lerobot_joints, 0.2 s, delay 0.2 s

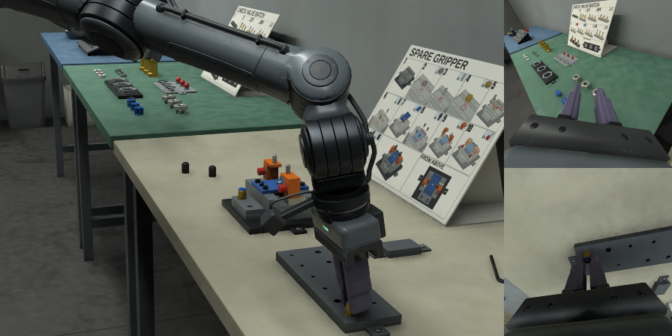R joints 80 53 -123 19 -53 40 74, 501 -737 37, 21 0 -98, 0 100 1, 13. L joints 48 76 -76 124 17 -95 -107, 496 477 190, 57 72 -38, 66 -69 -32, 29. Torso joints 438. Base. Camera 91 -1489 455, 32 90 -28, 94 -33 2
{"right_j1.pos": 79.7, "right_j2.pos": 52.8, "right_j3.pos": -123.1, "right_j4.pos": 19.0, "right_j5.pos": -53.0, "right_j6.pos": 40.2, "right_j7.pos": 74.4, "right_grip.pos": 14, "left_j1.pos": 48.4, "left_j2.pos": 76.2, "left_j3.pos": -76.2, "left_j4.pos": 124.4, "left_j5.pos": 17.0, "left_j6.pos": -94.7, "left_j7.pos": -107.4, "left_grip.pos": 31, "t1.pos": 437.5, "forward.pos": 0.0, "left.pos": 0.0, "turn_left.pos": 0.0}

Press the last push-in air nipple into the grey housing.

{"right_j1.pos": 88.0, "right_j2.pos": 58.9, "right_j3.pos": -117.8, "right_j4.pos": 30.4, "right_j5.pos": -61.8, "right_j6.pos": 31.3, "right_j7.pos": 59.7, "right_grip.pos": 0, "left_j1.pos": 48.4, "left_j2.pos": 76.2, "left_j3.pos": -76.2, "left_j4.pos": 124.4, "left_j5.pos": 17.0, "left_j6.pos": -94.7, "left_j7.pos": -107.4, "left_grip.pos": 31, "t1.pos": 437.5, "forward.pos": 0.0, "left.pos": 0.0, "turn_left.pos": 0.0}
